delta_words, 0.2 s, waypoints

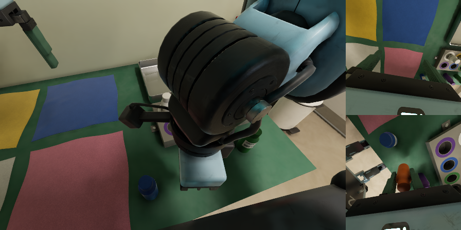R 31 280 96, -1 100 0, -2 0 100, 35. L -303 168 258, 0 100 0, 98 0 21, 110. Base. Head -12 52. Camera 389, 0 79 62, 100 0 0

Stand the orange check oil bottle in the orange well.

R right 2 up 4 away 42 cw 7 close 11 L right 0
